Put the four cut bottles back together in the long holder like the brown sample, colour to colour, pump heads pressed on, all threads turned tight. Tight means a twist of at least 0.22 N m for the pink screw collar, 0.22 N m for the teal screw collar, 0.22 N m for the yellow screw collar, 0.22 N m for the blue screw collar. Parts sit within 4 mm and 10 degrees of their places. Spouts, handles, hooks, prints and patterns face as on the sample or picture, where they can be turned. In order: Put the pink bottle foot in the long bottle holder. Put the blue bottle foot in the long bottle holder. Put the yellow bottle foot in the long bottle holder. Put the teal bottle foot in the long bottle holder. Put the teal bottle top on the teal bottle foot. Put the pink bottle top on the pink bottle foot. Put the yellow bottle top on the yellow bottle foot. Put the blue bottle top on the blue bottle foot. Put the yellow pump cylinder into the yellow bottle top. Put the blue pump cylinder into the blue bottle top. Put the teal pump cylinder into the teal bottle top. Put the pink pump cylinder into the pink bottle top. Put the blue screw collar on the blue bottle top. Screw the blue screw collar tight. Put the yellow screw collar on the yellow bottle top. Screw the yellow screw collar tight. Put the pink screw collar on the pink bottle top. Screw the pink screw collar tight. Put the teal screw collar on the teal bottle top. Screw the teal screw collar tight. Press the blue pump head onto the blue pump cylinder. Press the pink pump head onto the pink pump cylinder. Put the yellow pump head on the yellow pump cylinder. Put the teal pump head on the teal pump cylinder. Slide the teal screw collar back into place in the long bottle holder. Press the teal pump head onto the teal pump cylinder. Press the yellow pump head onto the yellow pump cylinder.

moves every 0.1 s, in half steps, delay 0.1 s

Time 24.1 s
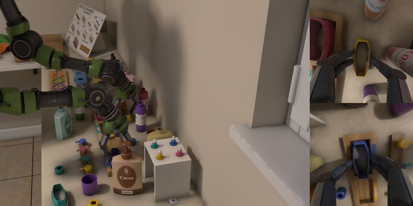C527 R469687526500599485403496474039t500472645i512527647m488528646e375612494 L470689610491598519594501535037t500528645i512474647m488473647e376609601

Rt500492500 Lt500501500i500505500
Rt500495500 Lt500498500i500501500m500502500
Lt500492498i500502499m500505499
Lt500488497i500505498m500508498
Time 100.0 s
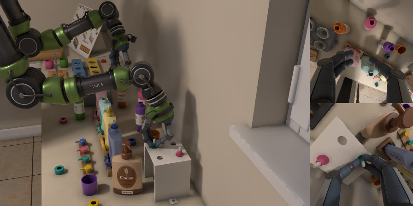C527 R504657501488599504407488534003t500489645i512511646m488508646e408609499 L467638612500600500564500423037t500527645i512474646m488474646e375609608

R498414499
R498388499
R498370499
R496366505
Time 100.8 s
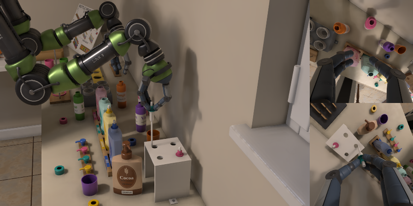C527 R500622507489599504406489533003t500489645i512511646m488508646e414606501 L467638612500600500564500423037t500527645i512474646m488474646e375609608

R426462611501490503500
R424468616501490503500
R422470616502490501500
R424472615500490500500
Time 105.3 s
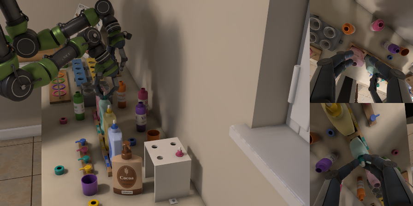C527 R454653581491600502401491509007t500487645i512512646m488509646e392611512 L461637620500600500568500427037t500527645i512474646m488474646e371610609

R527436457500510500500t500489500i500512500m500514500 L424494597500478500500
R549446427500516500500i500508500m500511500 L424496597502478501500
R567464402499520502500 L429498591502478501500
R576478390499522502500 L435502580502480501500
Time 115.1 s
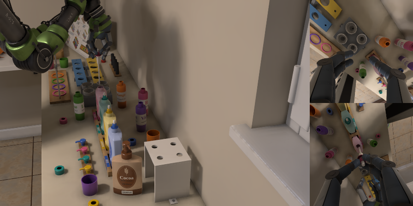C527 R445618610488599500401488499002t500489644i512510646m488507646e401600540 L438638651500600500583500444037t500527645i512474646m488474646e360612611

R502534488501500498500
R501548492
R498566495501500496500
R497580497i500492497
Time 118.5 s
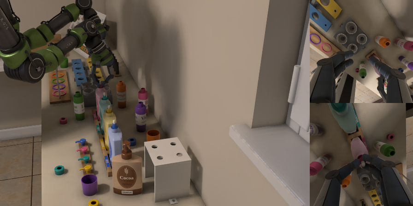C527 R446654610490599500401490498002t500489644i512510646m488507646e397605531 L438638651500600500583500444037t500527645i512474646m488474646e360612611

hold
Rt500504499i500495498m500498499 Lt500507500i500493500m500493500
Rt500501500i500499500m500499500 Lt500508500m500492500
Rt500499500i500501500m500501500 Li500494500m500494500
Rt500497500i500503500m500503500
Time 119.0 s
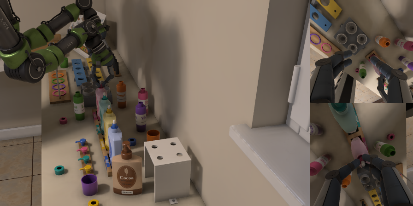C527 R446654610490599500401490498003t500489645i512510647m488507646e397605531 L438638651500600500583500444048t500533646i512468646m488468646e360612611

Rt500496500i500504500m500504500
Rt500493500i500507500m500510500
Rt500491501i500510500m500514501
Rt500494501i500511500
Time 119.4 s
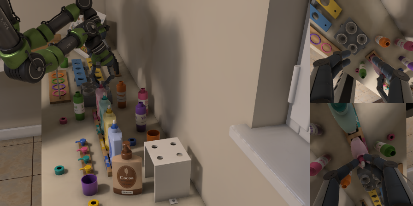C527 R446655610490599500401490498015t500483645i512515646m488514646e397605531 L438638651500600500583500444051t500535645i512467646m488467646e360612611

Rm500505500
Rt500499500i500501500m500501500
R499494497i500498500
R499484497
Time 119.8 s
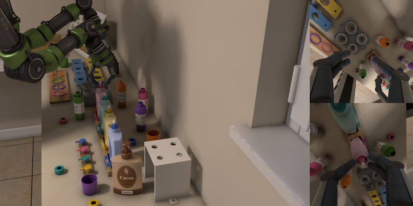C527 R446655610490599500401490498027t500479646i512524646m488521646e397605531 L438638651500600500583500444051t500535645i512467646m488467646e360612611

R498466495 L501492492
R500446489500504500500 L509480478500502500500
R501432470501510498500 L519472456500506500500
R505430436501522498500 L534480427500512500500
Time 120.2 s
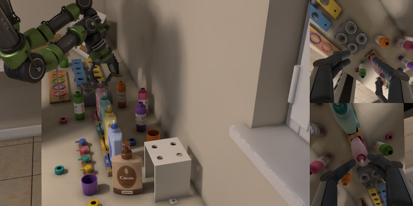C527 R446650609490599500401490499026t500478646i512521646m488521647e397605531 L439637650500600500583500444051t500535645i512467646m488467646e360612611

R508438400499532497500 L546496402500516500500
R513450376499538497500 L554514386500518500500
R515462366499540497500 L557524378500518500500
R514472362499540497500 L559532379500518500500
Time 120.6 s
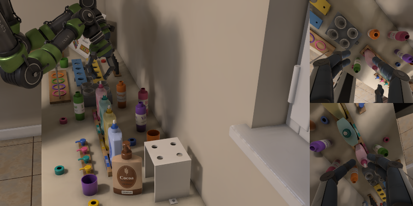C527 R448638593492600503402492517026t500478646i512521646m488521647e394608521 L447636634500600500577501437051t500535645i512467646m488467646e362612608

R514476362497540497500 L558534381500518500500
R512478361497540497500 L558536381500520500500
R514478362497540497500 L558536381500520500500
R512478361497540497500 L558536381498520499500
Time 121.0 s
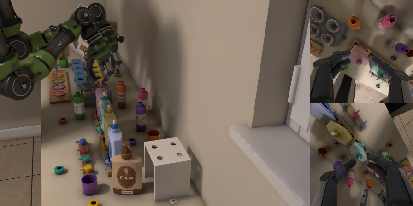C527 R450634570494600504409493540026t500478646i512521646m488521647e390611509 L458642613499600501570502428051t500535645i512467646m488467646e366611606

R514478362496540499500 L558534381499518497500
R512480361496540499500 L558534381499518497500
R514480362496542499500 L558536381501518498500
R514480362497542497500 L556536380500518500500
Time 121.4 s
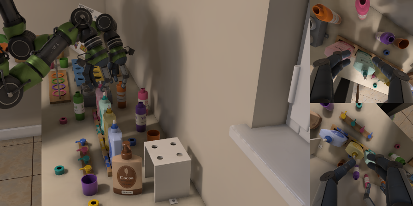C527 R453631546496600504421495560026t500478646i512521646m488521647e384612500 L468649593499600501561501421051t500535645i512467646m488467646e374609603

R513478364497540497500 L556538382500518500500
R513478364494540498500 L557544385498518499500
R513478364494540498500 L554556392498520499500
R513478364494540498500 L546574406499520497500
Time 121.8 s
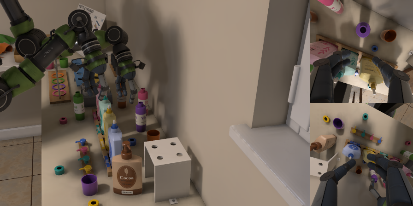C527 R455627526498600504435496576026t500478646i512521646m488521647e381613497 L477655575498600502554502416051t500535645i512467646m488467646e383607599

R513478364496540499500 L532590429501518498500
R513478364494540498500 L512604457501518498500
R513480366494540498500 L495604479498514499500
R512484372494538498500 L482590491498510499500
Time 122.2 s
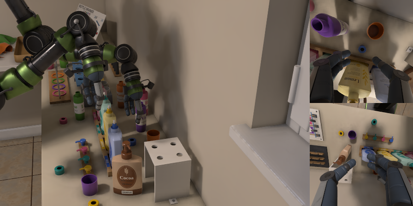C527 R458623500500600502457498590026t500478646i512521646m488521647e380613497 L484672561499600503542503410051t500535645i512467646m488467646e394601593

R512490385496534499500 L481564495
R510498405496526499500 L484534496
R507506430496518499500 L492514499
R502506460
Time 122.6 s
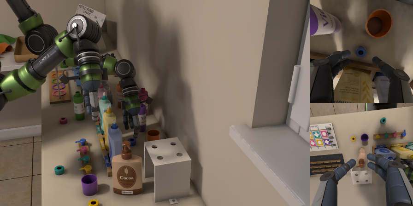C527 R460622481501600501475500597026t500478646i512521646m488521647e383613497 L481682559499600502540502408051t500535645i512467646m488467646e394601593

hold
hold
hold
hold
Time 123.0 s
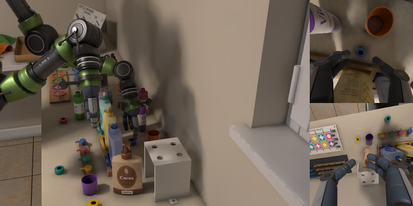C527 R461623477501600500478500598026t500478646i512521646m488521647e383613497 L481683559499600502540502408051t500535645i512467646m488467646e394601593

hold
hold
R498500506 L499498504
hold
hold
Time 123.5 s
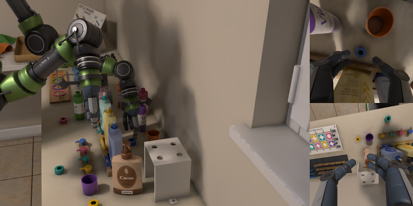C527 R461623477501600499478501597026t500478646i512521646m488521647e383613497 L481683560499600502540502408051t500535645i512467646m488467646e394601593

L497498501
hold
hold
L496512500t500499500
L496528500t500496500i500503500m500503500
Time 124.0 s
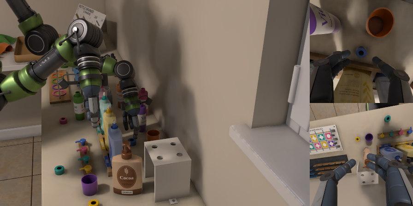C527 R461623478501600499478501597026t500478646i512521646m488521647e383613497 L481683560499600502540502408051t500535645i512467646m488467646e394601593

L496544500t500497500
L497550501t500497500i500502500m500502500
R497498501 L497546501t500494498i500505499m500505499
L498534499t500498500i500501500m500501500
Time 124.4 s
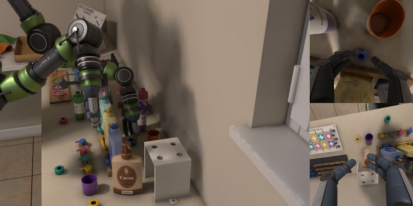C527 R461623478501600499478501597026t500478646i512521646m488521647e383613497 L481691560499600502540502408044t500530645i512470646m488470646e398599592

L497520501t500496500i500503500m500504500
L497508501t500502501i500500501m500500501
hold
Li500499500
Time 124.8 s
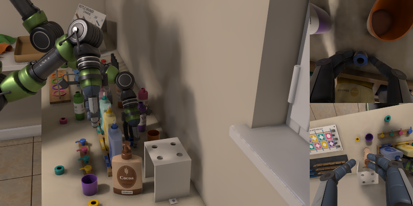C527 R461623478501600499478501597026t500478646i512521646m488521647e383613497 L481694560499600502540502408041t500529645i512471647m488471647e400598592

hold
Lt500496500i500505500m500505500
Lt500495500m500506500
Lt500495500i500505500m500506500
Lt500495500i500505500m500506500
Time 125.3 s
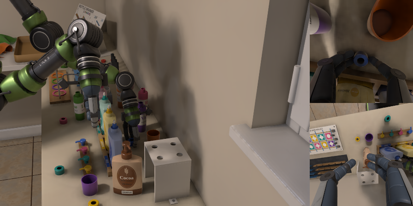C527 R461623478501600499478501597026t500478646i512521646m488521647e383613497 L481694560499600502540502408035t500527645i512475647m488475647e400598592

Lt500495500i500505500m500506500
Lt500495500i500505500m500506500
Lt500500499i500505500m500501499
Lt500496498i500502499m500504498
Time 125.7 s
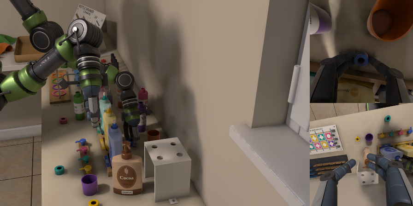C527 R461623478501600499478501597026t500478646i512521646m488521647e383613497 L481694560499600502540502408028t500524646i512479647m488479648e399598592

Lt500492497i500504498m500506497
Lt500488497i500506498m500509498
Li500507498
Lm500509498
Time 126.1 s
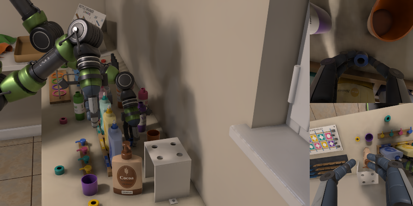C527 R461623478501600499478501597026t500478646i512521646m488521647e383613497 L481694560499600502540502408026t500522645i512479647m488479647e399598592

Lt500491497
hold
L497496501
L497482501
L497464501501498498500
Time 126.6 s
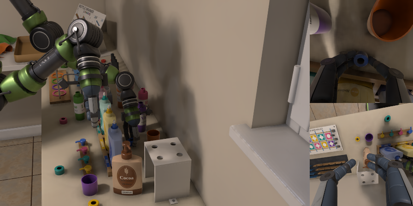C527 R461623478501600499478501597026t500478646i512521646m488521647e383613497 L481693560499600502540502408026t500522645i512479647m488479647e399598592

L497436501500494500500
L497412501500488500500
L497388501500484500500
L496376500500482500500
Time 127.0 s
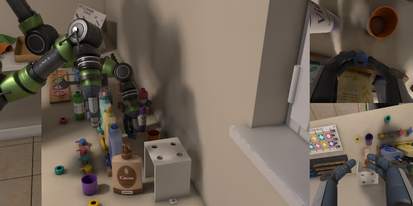C527 R461623478501600499478501597026t500478646i512521646m488521647e383613497 L481683560499600502544502410026t500522645i512479647m488479647e394601593

L495370496500482500500
L494368489500482500500
L490372475500482500500
L486378458500482500500
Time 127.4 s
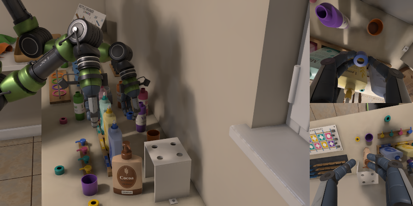C527 R461623478501600499478501597026t500478646i512521646m488521647e383613497 L480658558500600502554502416026t500522645i512479647m488479647e387604593

L477394436499482502500
L470412416499480502500
L464436397500480500500
L462456387500482500500
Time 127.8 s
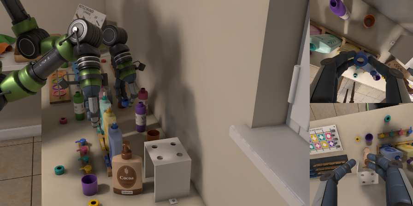C527 R461623478501600499478501597026t500478646i512521646m488521647e383613497 L476642545499600501563502423026t500522645i512479647m488479647e387604589

L461480389500484500500
L463500400500486500500
L467522430500490500500
L475534458
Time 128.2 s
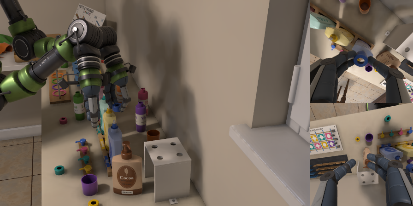C527 R461623477501600499478501597026t500478646i512521646m488521647e383613497 L470641527499600502570502429026t500522645i512479647m488479647e386603582

L484530485
hold
hold
L497500501
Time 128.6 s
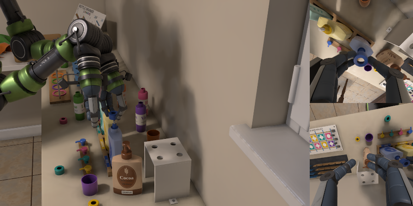C527 R461623478501600499478501597026t500478646i512521646m488521647e383613497 L469645525499600502570502429026t500522645i512479647m488479647e384603582

hold
hold
L497508501
L497518501
L497530501501500498500
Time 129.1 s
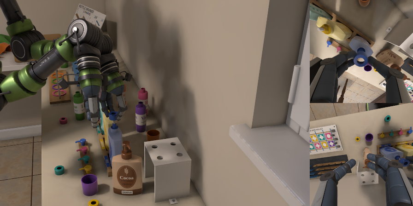C527 R461623477501600500478501597026t500478646i512521646m488521647e383613497 L469646525499600502570502429026t500522645i512479647m488479647e384603582

L497536501
L497534501
L495528502
L497520501
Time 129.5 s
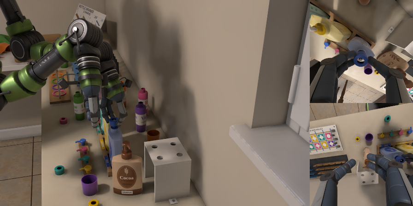C527 R461623478501600499478501597026t500478646i512521646m488521647e383613497 L469652525499600502570502429026t500522645i512479647m488479647e384604582

L497518501
L497516501500498500500
L497516501500496500500
L497514501500492500500
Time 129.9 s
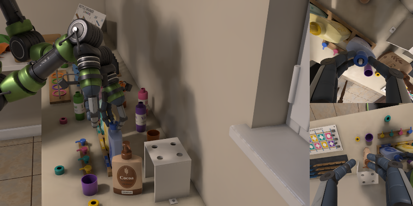C527 R461623478501600499478501597026t500478646i512521646m488521647e383613497 L469655525499600502571502429026t500522645i512479647m488479647e383604582

L497514501498490499500
hold
Lt500492498i500508497m500510496
hold
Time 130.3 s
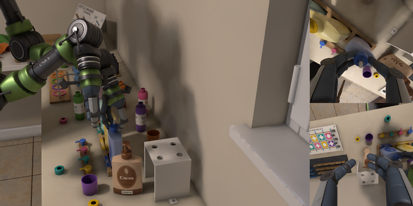C527 R461623478501600499478501597026t500478646i512521646m488521647e383613497 L469657525499600501574501433026t500523645i512480646m488480647e383604582

hold
L497500501501522498500t500490497m500509497
L497500501501548498500
L497500503500580500500
L497500503500604500500
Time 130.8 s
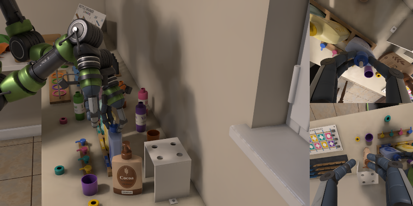C527 R461623478501600499478501597026t500478646i512521646m488521647e383613497 L469657525500600502562501422026t500523645i512480646m488480646e384604583

L497500503500618500500
L497500501500624500500
L497500501500624500500
L497500501499626502500
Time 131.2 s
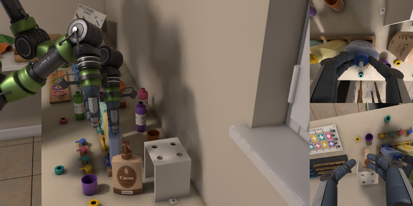C527 R461623478501600499478501597026t500478646i512521646m488521647e383613497 L469657525501600502509502400026t500523645i512480646m488480646e390601582

L497500501499626502500
L497500501499626502500
L497500501500624500500
L497500501500622500500
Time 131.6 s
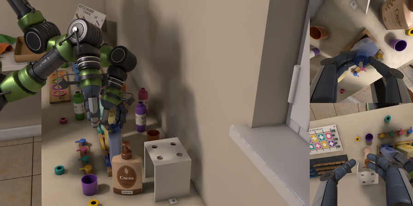C527 R461623478501600499478501597026t500478646i512521646m488521647e383613497 L469657525502600501439502421026t500523645i512480646m488480646e401593577

L497500503499606502500
L497498503499586502500
L497498503500552500500
L497500501500526500500
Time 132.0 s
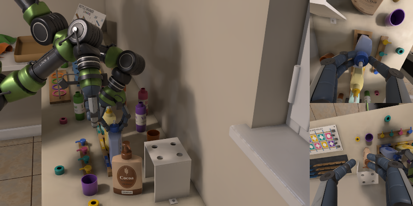C527 R461623478501600499478501597026t500478646i512521646m488521647e383613497 L468657525501600499404501474026t500523645i512480646m488480646e410583571

hold
hold
hold
Lt500492498i500506499m500507499
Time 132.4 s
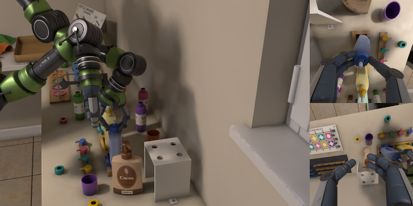C527 R461623478501600499478501597026t500478646i512521646m488521647e383613497 L468657525501600499401501485026t500523645i512480646m488480646e411581569

Lt500497500i500502500m500502500
Lt500501500i500499500m500499500
Lt500502500i500498500m500498500
Lt500503500i500497500m500497500
L497498501t500503500i500497500m500497500
hold
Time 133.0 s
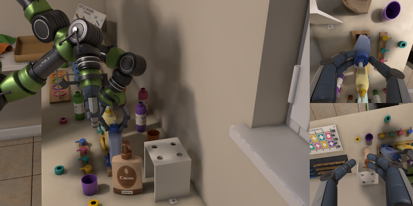C527 R461623478501600499478501597026t500478646i512521646m488521647e383613497 L468658525501600499401501485031t500525646i512478646m488477647e411581569

Lt500501500i500498500m500497500
L497498501500496500500i500498500
L497498501500476500500i500498500
L497498501501452498500
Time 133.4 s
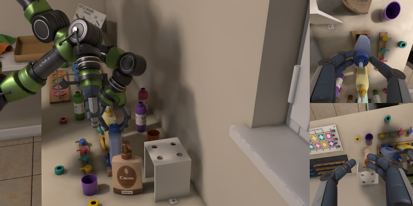C527 R461623478501600499478501597026t500478646i512521646m488521647e383613497 L469657525501600499401501483036t500527646i512475646m488474647e411582569

L497498501501420498500
L497500501501396498500
L496498500500382500500
L495498502500376500500
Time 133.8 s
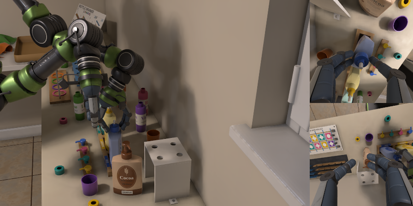C527 R461623478501600500478501597026t500478646i512521646m488521647e383613497 L469657525502600501415502448036t500527646i512474646m488474647e407588573

L495498502499374502500
L497498501498374499500
L497498501498374499500
L497498501498376499500
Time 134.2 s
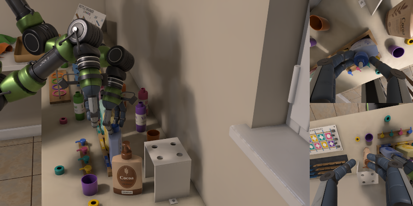C527 R461623478501600499478501597026t500478646i512521646m488521647e383613497 L469657525501600502472502404036t500527646i512474646m488474647e396597580

L497498501500376500500
L497498501500378500500
L498498499498394499500
L498498499499414497500
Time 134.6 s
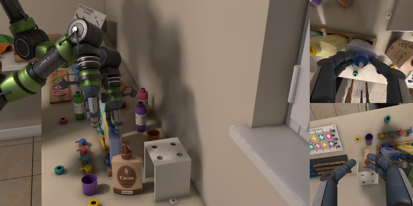C527 R461623478501600499478501597026t500478646i512521646m488521647e383613497 L469657526498600503552503414036t500527646i512474646m488474647e385603582

L498498499499446497500
hold
hold
hold
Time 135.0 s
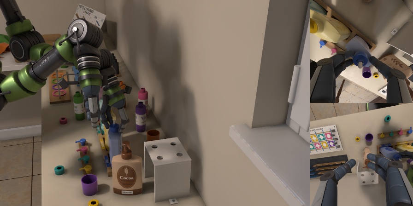C527 R461623477501600499478501597026t500478646i512521646m488521647e383613497 L469657525499600501575502434036t500527646i512474646m488474647e383604582

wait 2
L496500500
L495500502
L495500502
hold
